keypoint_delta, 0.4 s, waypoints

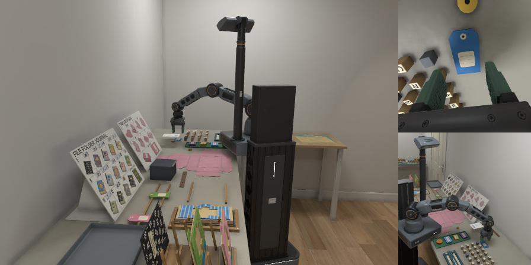R -152 516 2282, 1 100 0, -98 1 18, 60. Base. Camera 581, 0 22 97, 100 -1 0

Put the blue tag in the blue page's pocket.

R496553497499499498500499504
